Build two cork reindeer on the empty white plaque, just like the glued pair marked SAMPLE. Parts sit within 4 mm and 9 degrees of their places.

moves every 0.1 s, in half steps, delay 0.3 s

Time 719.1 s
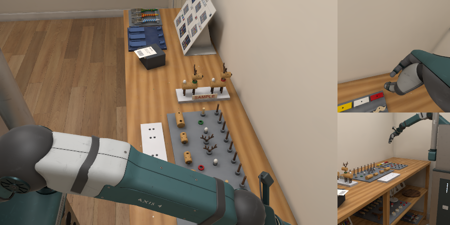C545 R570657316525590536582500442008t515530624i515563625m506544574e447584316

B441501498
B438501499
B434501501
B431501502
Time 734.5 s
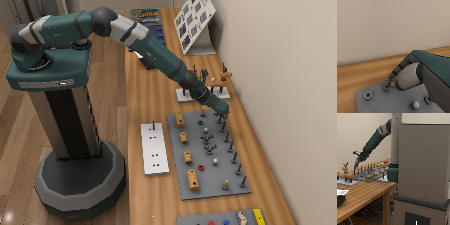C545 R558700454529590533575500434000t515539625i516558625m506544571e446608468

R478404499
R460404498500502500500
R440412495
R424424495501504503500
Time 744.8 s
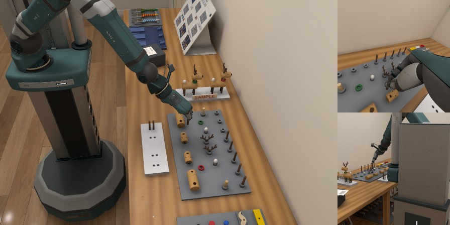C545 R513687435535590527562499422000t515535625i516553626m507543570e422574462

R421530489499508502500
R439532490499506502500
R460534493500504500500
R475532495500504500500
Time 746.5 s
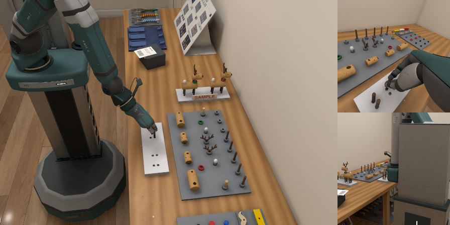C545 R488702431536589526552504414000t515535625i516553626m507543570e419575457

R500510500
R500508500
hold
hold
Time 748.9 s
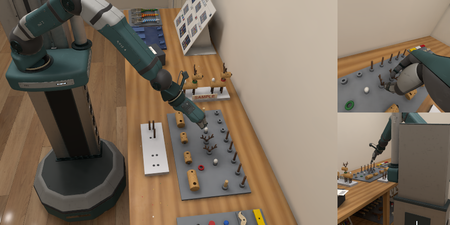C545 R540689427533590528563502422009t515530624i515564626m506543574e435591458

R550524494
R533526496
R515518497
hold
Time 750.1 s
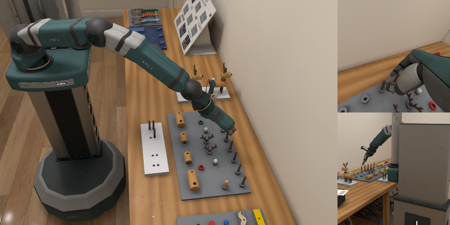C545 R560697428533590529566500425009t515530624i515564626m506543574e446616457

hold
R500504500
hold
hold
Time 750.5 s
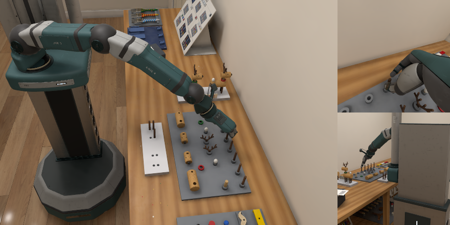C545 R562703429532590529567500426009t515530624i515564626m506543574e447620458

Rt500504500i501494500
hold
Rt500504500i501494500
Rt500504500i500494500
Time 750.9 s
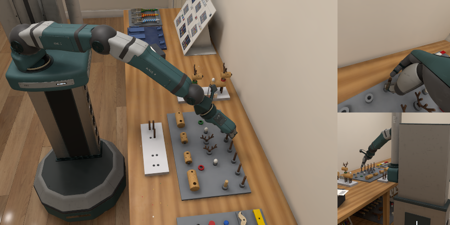C545 R562703429532590529567500426009t515530624i515564626m506543574e447620458

Rt500504500i500494500
Rt500504500i501494500
Rt500502499
Rt500503499i501495498m500500498
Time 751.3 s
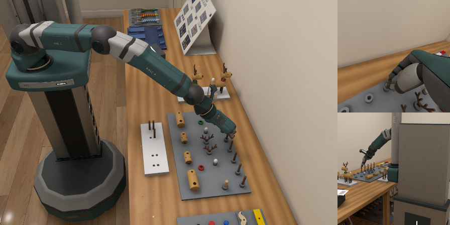C545 R562703429532590529567500426000t515535624i516557626m506543574e447620458

R500496500i500497498m501500497
R499480502
R499460502m500500498
R498438499
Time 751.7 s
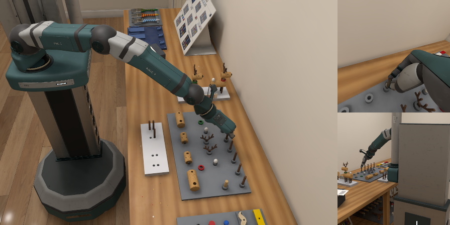C545 R562703429532590529567500426000t515534625i517553626m506543573e447620458

R496422500
R486408501500500500500
R470402504
R449406505500502500500
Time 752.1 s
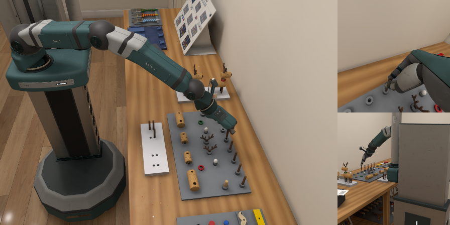C545 R561693429532590529567500425000t515533625i517552626m506543570e445612458

R431416507
R419430508500502500500
R409442510501504503500t502506498i500500499m500500499
R400456509501504503500
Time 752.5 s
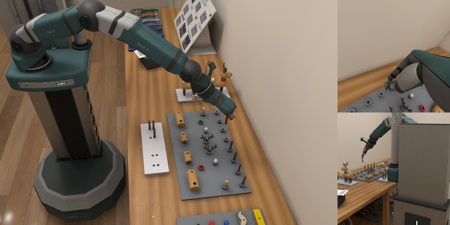C545 R554674429533590529566499425000t515533625i517552626m506543570e436591460

R396466509501504503500
R394478508501504503500
R392488507501504503500
R390502506501506503500
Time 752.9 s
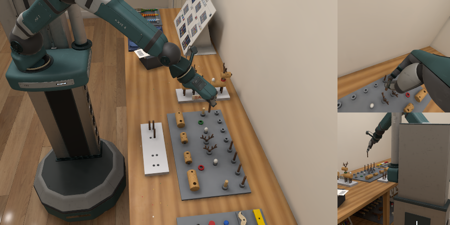C545 R534662431534590528564499423000t516533625i517552626m506543570e420573464

R391514504501506503500
R398532501499506502500
R404548498499508502500
R416566497501508503500
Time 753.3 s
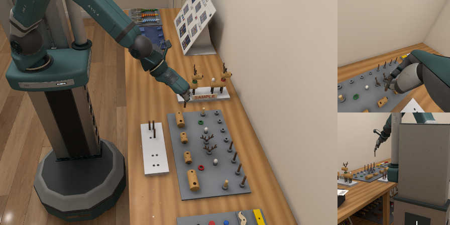C545 R511660433535590526561500421000t516533625i517552626m506543569e406562467

R429580496501508503500
R446590494
R460594493499504502500
R475586495500504500500
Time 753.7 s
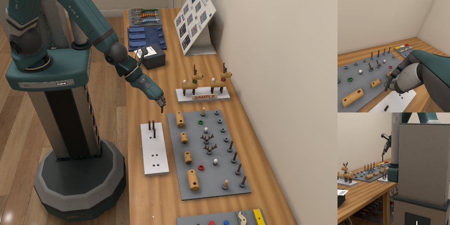C545 R491674432536590524556500417000t516533625i517552626m506543569e402561467

R486576496
R492560498
R495544497
R497522498
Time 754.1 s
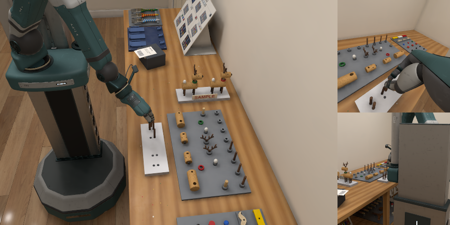C545 R485692431536590523554500416000t516533625i517552626m506543569e412568460

R498508499
hold
hold
hold
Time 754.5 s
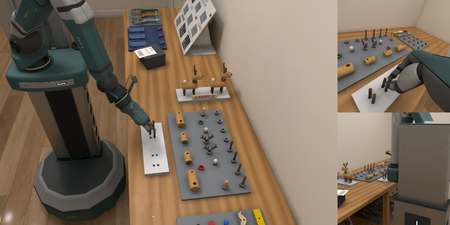C545 R484698431536590523554500416000t516533625i517552626m506543569e416571458

R501502498497500498500
R499506497494498494500
R499510497494498494500
R499512497496498495500t499505499i500500499
R498512499498500496500
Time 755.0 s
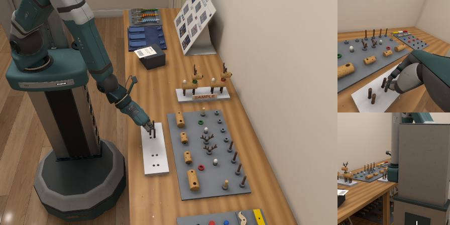C545 R484699431537590522554498416000t516533625i516552626m506543569e417572457

R498510499
R500510500498500499500
R500510500
R500510500
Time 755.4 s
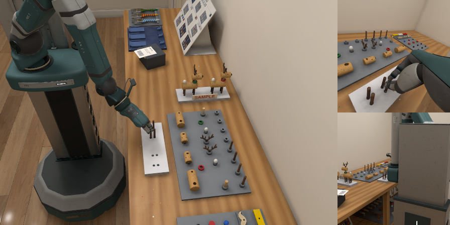C545 R484701430540589520555494416000t515533625i517552626m506543569e419574456

R500510500
hold
hold
hold
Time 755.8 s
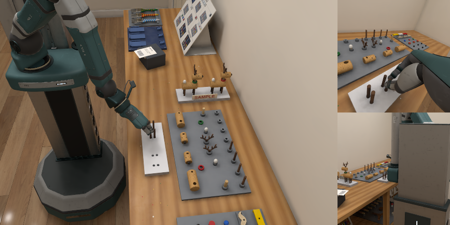C545 R484703430540589519555493417000t515533625i517552626m506543569e420576455

Rt501504499
R500498500t500501500
R500494500t500499500i500501500
R500490500t500497500i499504501
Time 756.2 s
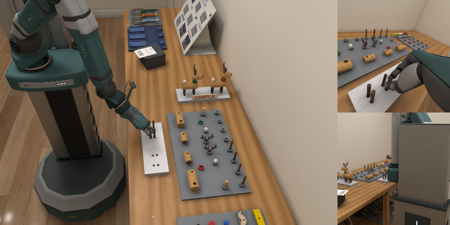C545 R484704430540589519555493417000t515533625i517552626m506543569e421576455

R500480500t500496499i499507501
R502470501500500500500t500492499i498516501m500500502
R517454507500498500500t500495499i498514499m500500503
R537444512500494500500t500501500i499508499m500500504
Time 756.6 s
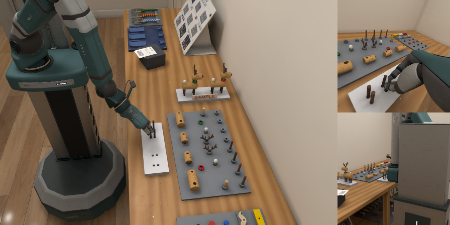C545 R485701430540589519555493417004t515530625i516553626m506543569e419575456

R566450522502490501500t500505500i500502499
R588464532503488502500
R598476534502486501500m500500501
R602484536502486501500
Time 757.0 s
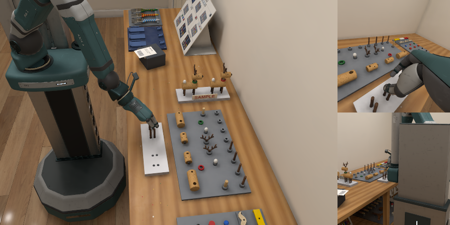C545 R492691433539589521558494419012t515527624i515564626m506543573e415570461

R601490538502488501500
R602492539502488501500
R602494536502490501500
R602496536502490501500
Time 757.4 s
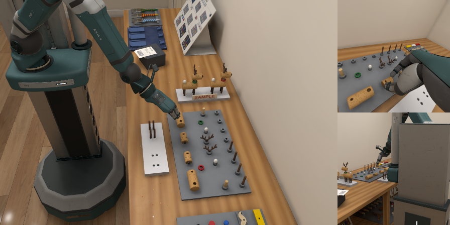C545 R516687441535590527567496425009t515530624i515564625m506543574e422574464

R602500536502490501500
R601502538502490501500
R597502536502492501500
R592502533502494501500
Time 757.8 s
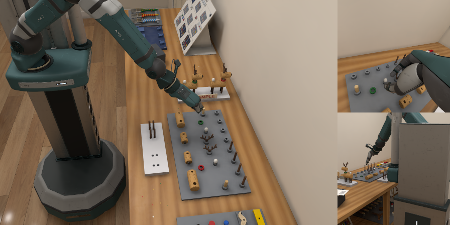C545 R537687449531590531572499431009t515530624i515564625m506543574e431583467

R579504527501494498500
R564504521501496498500
R537502512
hold
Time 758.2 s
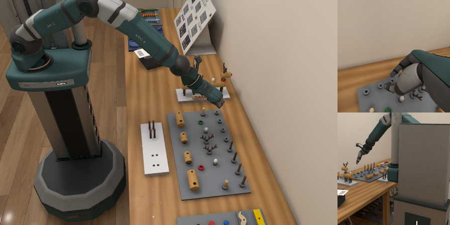C545 R554687455529590533575500434009t515530624i515564625m506543574e441596469

hold
R498500499
B501500500
B508500500
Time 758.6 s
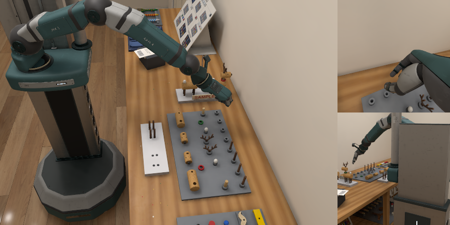C545 R558688457529590533576500435009t515530624i515564625m506543574e443600470

B522500500
B538500499
B550500499
B556500499
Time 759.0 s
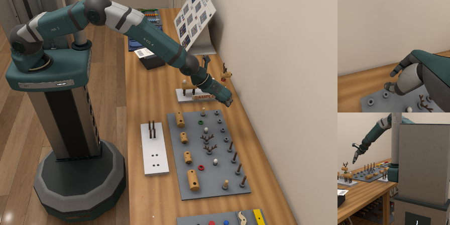C545 R559687452529590533576500435009t515530624i515564625m506543574e443600466

B557500499
B554500499
B544500499
B531500500
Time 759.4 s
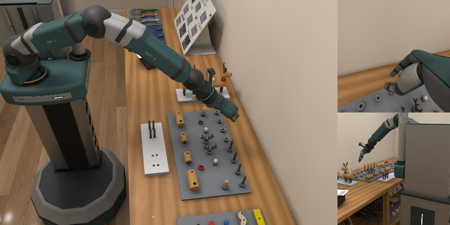C545 R562688430529590533576500434009t515530624i515564625m506543574e446600443

B515500500
hold
hold
hold
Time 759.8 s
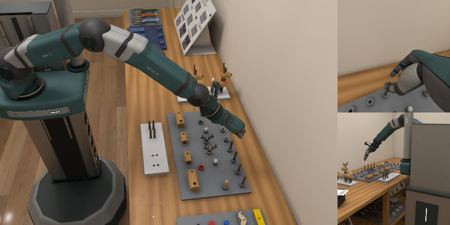C545 R563688416529590534575500434009t515530624i515564625m506543574e448600429

hold
hold
hold
R500520500
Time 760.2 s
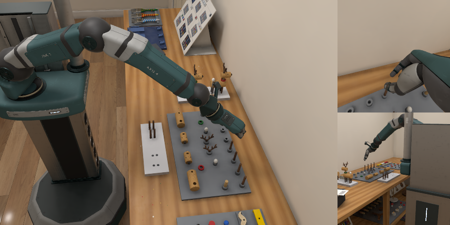C545 R563688416529590533575500434009t515530624i515564625m506543574e448600430

R500540500
R500554500
R500554500
R498546499
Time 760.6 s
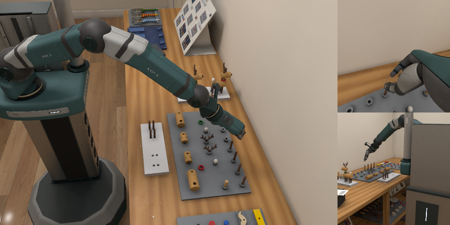C545 R563693416529590533575500434009t515530624i515564625m506543574e449602429

R498534499
R500518500
hold
R500500500
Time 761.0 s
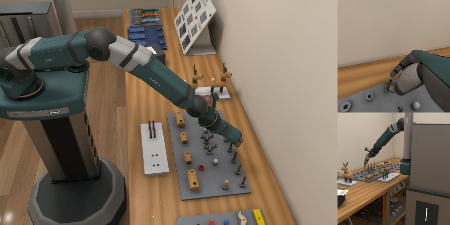C545 R563702416529590533576500434009t515530624i515564625m506543574e451608429

hold
hold
hold
R498498499
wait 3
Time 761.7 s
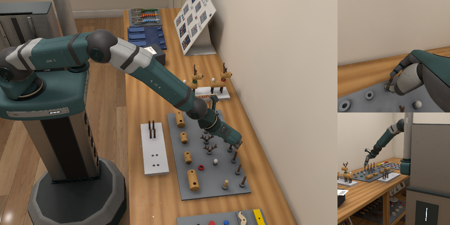C545 R563703416529590533575500434009t515530624i515564625m506543574e451609429

Rt500504500i500495500
hold
Rt500504500i500495500
Rt500504500i501494500
Rt500504500i501495500
Rt500504500i501494500
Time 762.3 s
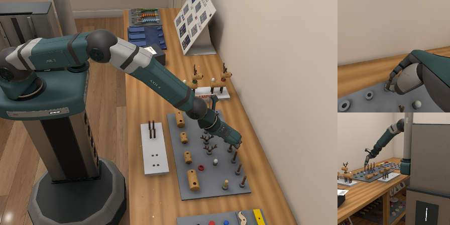C545 R563703416529590533575500434003t515533624i516559626m506543574e451609429

Rt500501500i500498500
Rt500503499i500496498m500500499
R498490499m500500497
R498474499t501506499i501494499
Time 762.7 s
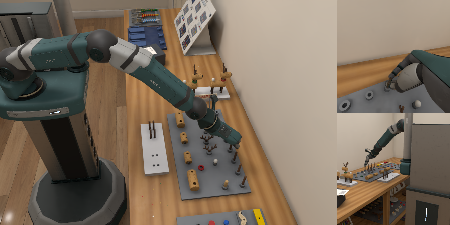C545 R563702416529590533575500434000t515536625i516556626m506543574e451609429

R498452499i501495499m500500497
R496436500
R473434498
R437450493499502502500
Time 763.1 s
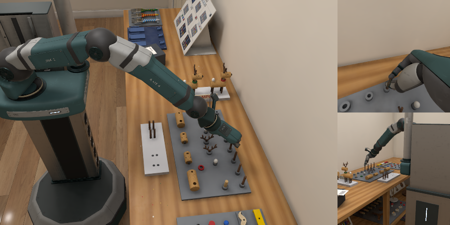C545 R563697416529590533575500434000t515536625i516556627m506543571e450605429

R410468492499504502500
R398482492
R397492491501504503500
R397498491501506503500
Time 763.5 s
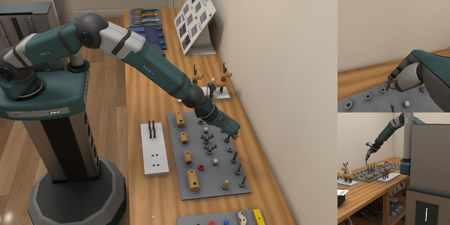C545 R554687415529590533575500434000t515535625i517553626m506543570e442590429

R397502491501506503500
R397506491501506503500
R395512490501506503500
R397514491502508501500
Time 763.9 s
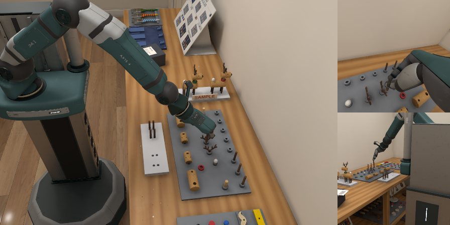C545 R533685413530590532572500431000t515535625i517553626m506543570e431577429

R399518490500508500500
R404524490499506502500
R416528493501506503500
R430532494501506503500
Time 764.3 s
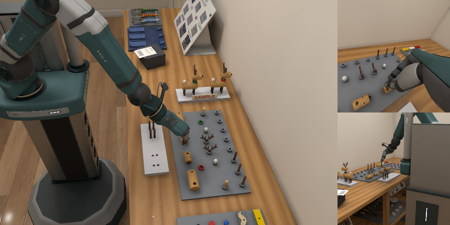C545 R511688411532590530568500427000t515535625i517553626m506543570e422569428

R449534496
R468534495500504500500
R483526497
R494514499
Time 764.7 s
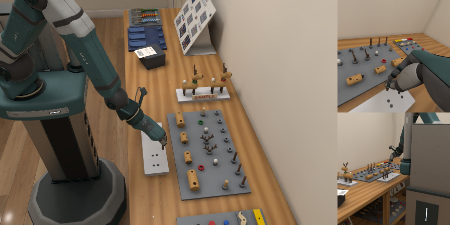C545 R494694410532590529565501424000t515534625i517553626m506543570e421568427

R498504499499500502500
hold
R500498500
R500502500501502498500
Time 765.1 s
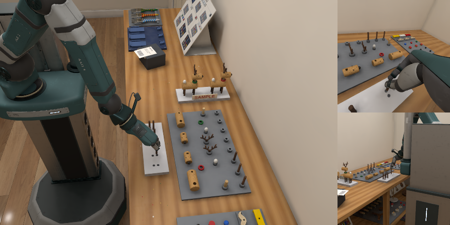C545 R491698409533590528564501423000t515534625i517553626m506543570e423570425

R500506500502504497500
R500510500502504497500
R498512499502502497500
R497512501502502497500
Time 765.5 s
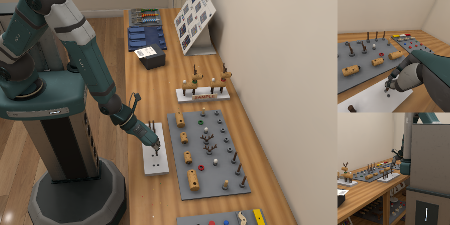C545 R491698409534590528564501423000t515534625i517553626m506543570e423571425

R500510500
R500510500
R500510500
R498510499
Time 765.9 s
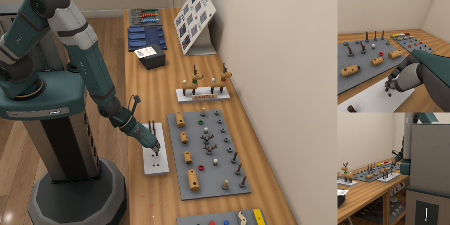C545 R491701409536589529562500421000t515534625i517553626m506543570e425573424

R498510499
R500508500
R500504500
R500502500500500500500
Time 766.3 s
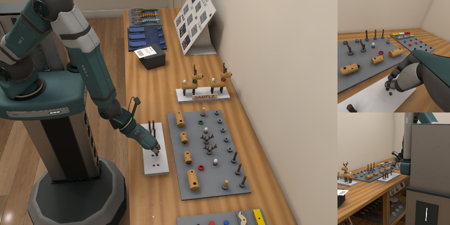C545 R491703409536589529562500421000t515534625i517553626m506543570e427574424

hold
hold
Rt500503499i500499500
R498500499t499500500i500501500
